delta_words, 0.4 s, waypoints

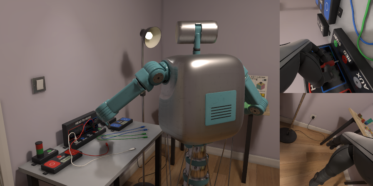R 499 669 1599, 0 100 0, -38 0 92, 96, tips 15 -12 123, 21 106 124, 4 106 125. L -337 578 1464, -75 64 14, -19 -2 -98, 1, tips 18 -35 107, 19 -58 108, 7 -45 62. Base. Camera 657, 0 23 97, 100 1 0

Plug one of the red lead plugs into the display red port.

R right 0t500500500 L down 8 tipnear 1 cw 1 tipleft 1 close 1t503477483i505523482m500500500 B500500500
